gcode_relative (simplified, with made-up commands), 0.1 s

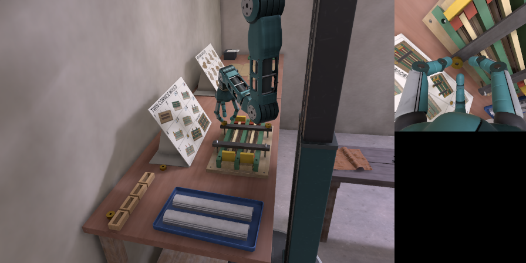R 254 -248 115, 0 0 -100, -40 92 0, 38, tips 0 -28 153, 24 14 153, -23 14 152. Base. Camera 10 947 701, 28 -84 -47, -96 -27 -8

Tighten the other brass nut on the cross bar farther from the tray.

G91 G1 X2.8 Y0.2 Z-5.7 A0.0 B-0.2 C1.5 S38.3
